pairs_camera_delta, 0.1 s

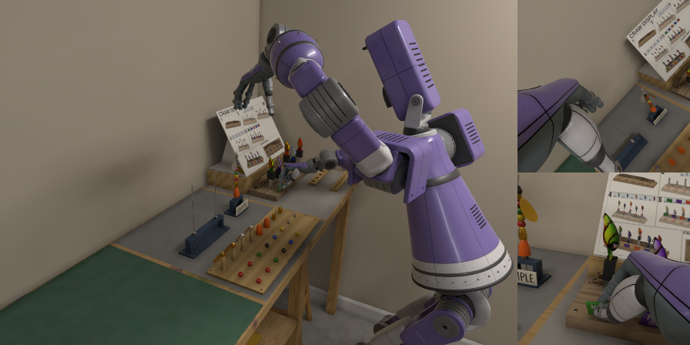R 98 55 1592, -53 85 5, -78 -51 36, 0, tips 15 40 125, 16 55 126, 6 44 65, -10 42 57. L -6 -187 1101, -3 92 38, 70 29 -65, 96, tips 15 12 123, 21 -106 124, 4 -106 125, -13 -107 122. Base. Camera 711, 3 -92 -38

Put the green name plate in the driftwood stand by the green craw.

R: position x=-2 y=+2 z=+3 rotation rx=-2.0 ry=-1.6 rz=+1.9 thumb thumb_x=+0 thumb_y=+8 thumb_z=-2 index index_x=+1 index_y=-9 index_z=-3 middle middle_x=+0 middle_y=+0 middle_z=+0 ring ring_x=+0 ring_y=-1 ring_z=+0 | L: position x=+0 y=+0 z=+0 | base forward=+0 left=+0 turn_left=+0.0
